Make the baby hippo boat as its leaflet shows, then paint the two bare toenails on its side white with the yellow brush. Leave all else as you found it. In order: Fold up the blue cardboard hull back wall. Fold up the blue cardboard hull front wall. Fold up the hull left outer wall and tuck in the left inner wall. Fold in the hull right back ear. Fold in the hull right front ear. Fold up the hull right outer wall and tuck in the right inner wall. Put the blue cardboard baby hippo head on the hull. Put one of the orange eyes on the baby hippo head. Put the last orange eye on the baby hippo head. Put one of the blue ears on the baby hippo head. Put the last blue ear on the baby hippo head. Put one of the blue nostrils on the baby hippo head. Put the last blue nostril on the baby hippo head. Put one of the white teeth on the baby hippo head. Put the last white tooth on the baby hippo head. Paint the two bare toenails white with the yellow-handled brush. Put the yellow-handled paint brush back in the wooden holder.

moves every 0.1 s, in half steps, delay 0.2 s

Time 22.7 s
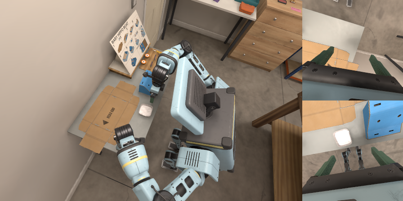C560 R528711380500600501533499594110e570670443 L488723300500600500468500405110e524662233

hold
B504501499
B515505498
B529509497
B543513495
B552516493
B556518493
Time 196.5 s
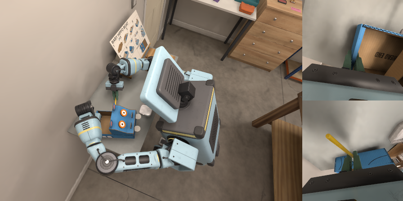C560 R464740383506586450599491495007e527713445 L437749338511599499599489497009e470695272

R471510501
R482506492
R488504487
R479506491
R468510498
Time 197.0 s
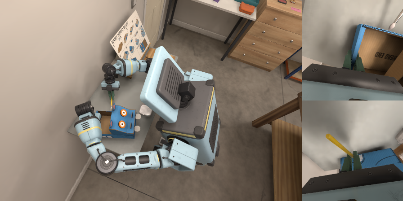C560 R458742383506586450599490495007e524712440 L437749338511599499599489496009e470695272

R493510498
R522506496
R510508499
R482512501
R493512498
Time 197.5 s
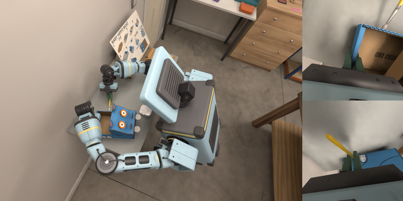C560 R456744382505587450599491495007e523712438 L437749338511599499599489496009e470695272

R520508497
R510508499
R484510500
R493506498
R518500497
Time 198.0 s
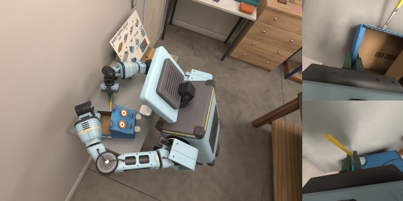C560 R456747382505586450599491495007e523714438 L437749338511599499599489496009e470695272

R506496500
R482494501
R493488498
R517486495
R506488498
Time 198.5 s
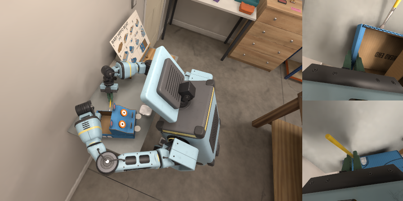C560 R454747382506586450599490495007e522713436 L437749338511599499599489496009e470695272

R480492501
R493490498
R518488497
R506488500
R480492501
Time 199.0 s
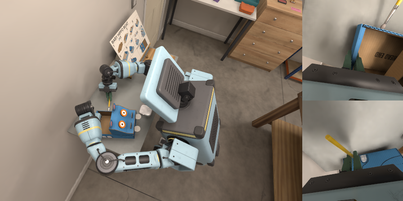C560 R455744382506587451599491495007e523712438 L437749338511599499599489496009e470695272

R491494498
R517494495
R525496500
L500498502
R499498498
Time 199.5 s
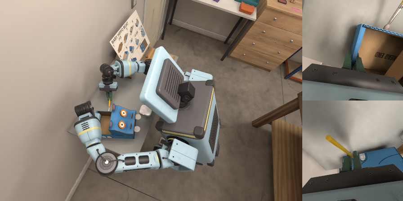C560 R456742382505587450599491494007e523711438 L437749338511599499599489496009e470695272

R493494498
R489492499
R487496499
R485502500
R485506500498502501500
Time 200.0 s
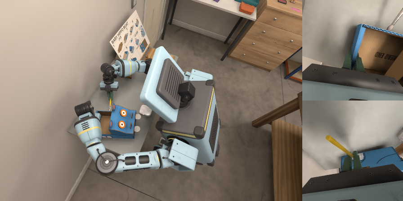C560 R456741382506587450599490495007e522710437 L437749338511599499599489496009e470695272

R487508499
R492510500
R496504501
R502498499
R506492498
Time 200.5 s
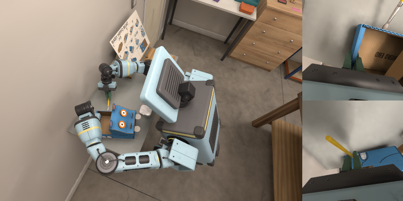C560 R453742382506586450599490495007e521710434 L437749338511599499599489496009e470695272

R510492497
R512494499
R512498499
R514502498
R511504501
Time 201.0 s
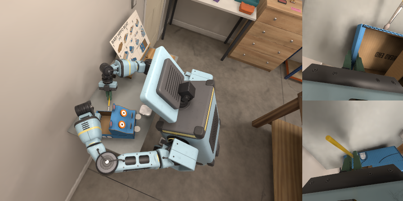C560 R454741382505587450599491494007e522710436 L437749338511599499599489496009e470695272

R490498511
R471492522
R459488527
R461490526
R477492516
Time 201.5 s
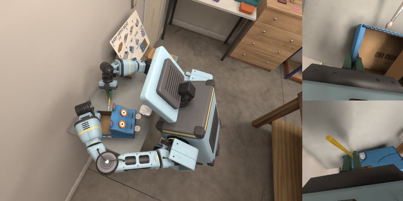C560 R453740384506586449599490495007e522709435 L437749338511599499599489497009e470695272

R493498506
hold
hold
R523496517498506501500
R546494534498514501500
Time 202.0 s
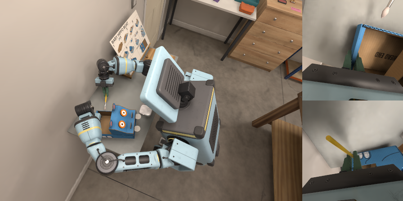C560 R448739388506586450599490495007e519706430 L437749338511599499599489496009e470695272

R559492543496516501500
R565492543496516501500
R575492551496520501500 L502500499501500502500
R587490558496524501500e591516603 L504500501499500504500
R596488568494528502500e607512601 L507500502499500504500
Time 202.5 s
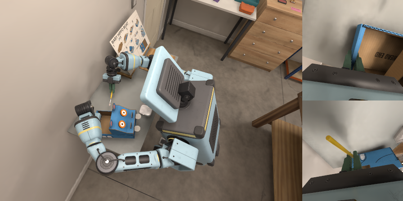C560 R461737397497585448598492482007e534712455 L437749338511599499599489496009e470695272

R601490573494530501500e619508593 L506500500501500504500
R599492580494532502500e631508582 L504500499501502504500
R596492583494532502500 L504500501499500504500
R593492588495534503500 L504500501501500504500
R591494590495536503500 L502500499501500502500
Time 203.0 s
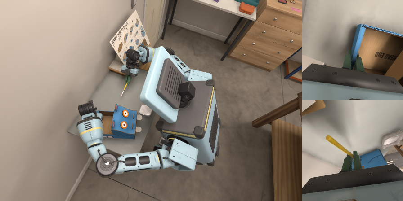C560 R487735416480583447590493456007e567715478 L438749338505600499600495496009e470694270

R588496591495538505500 L502500500500500500500
R584498594495538505500 L502500499500500500500
R581500599495540505500 L502502499501500502500
R576500602498540507500
R571502606498542507500
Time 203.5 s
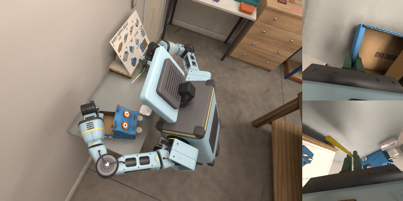C560 R508733438461579453572494431007e601711485 L438749339502600499600498496009e470694269

R568504611498546507500e626446453 L500502500501500502516
R564508613498548509500
R563510616500548508500 L500496500
R560516619500550508500 L500470500
R558518621503552510500e558476454 L499444498
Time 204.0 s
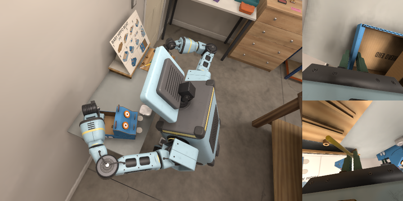C560 R527734467439574472538496408007e638697475 L439749338500600499600500496025e470694269

R557520624503552510500e546484461 L500432494
R556524622502554510500e533484469 L500434485
R556528620504554509500 L498442468
R554532612506552509500 L497448449
R536544577503536505500 L496452435
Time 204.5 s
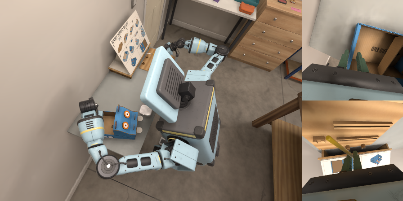C560 R544740500427568506491498400007e652690463 L439736337500600500600500496025e472688268

R518554539502518501500 L496458435
R504550515 L498476459
R501538504500502500517
R500522500 L500500500
hold
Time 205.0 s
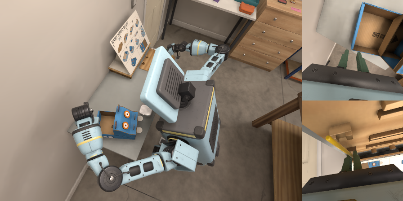C560 R552752517429565528464501407007e651688463 L438724323500600500600500496025e475685257

R499504502
R501500502
R515478496
R530450488e535496466
R541434481
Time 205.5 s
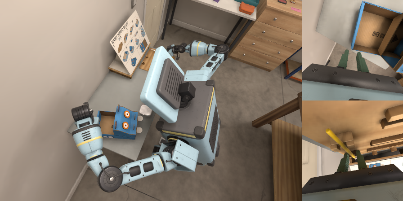C560 R552753517429564528464501407024e651688463 L438725323500600500600500496025e475685257

R541432481
R541430483
R541426483
R541424483
R539428484
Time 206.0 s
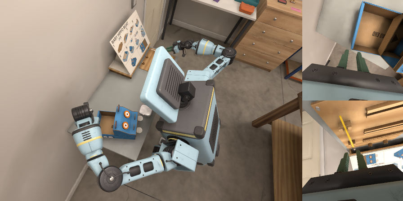C560 R564735513429565528464500407024e663685450 L438725323500600500600500496025e475685257

R524456490
R508484498
hold
hold
hold
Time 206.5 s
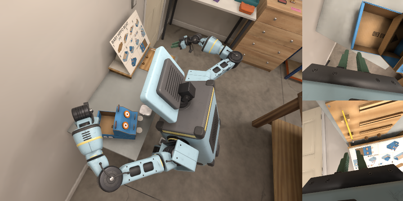C560 R570723510429565528464500407024e667684444 L438725323500600500600500496025e475685257

hold
hold
hold
hold
hold
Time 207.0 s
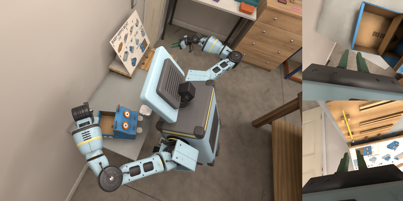C560 R570723510429564528464500407024e667684444 L438725323500600500600500496025e475685257

hold
hold
hold
hold
hold
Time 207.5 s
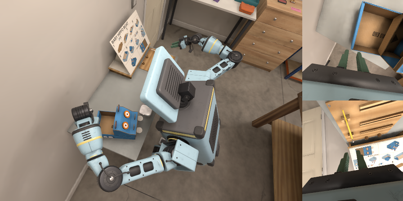C560 R570723510429564528464500407024e667684444 L438725323500600500600500496025e475685257

hold
hold
hold
hold
hold
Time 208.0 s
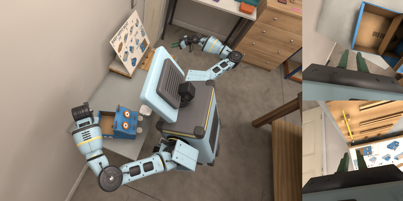C560 R570723510429565528464500407024e667684444 L438725323500600500600500496025e475685257

done
